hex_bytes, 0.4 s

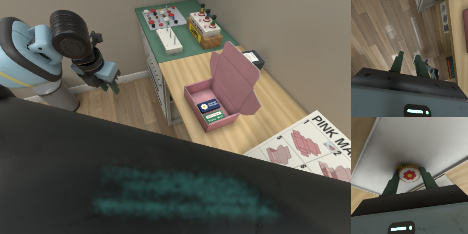R 653 591 -52, -22 97 6, -22 1 -97, 57. L -223 380 351, -1 98 18, 97 5 -25, 32. Base. Head 16 58. Camera 611, 0 85 53, 100 0 0

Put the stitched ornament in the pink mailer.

7D27FF739800800800858800800800800800800B5F800800800800800
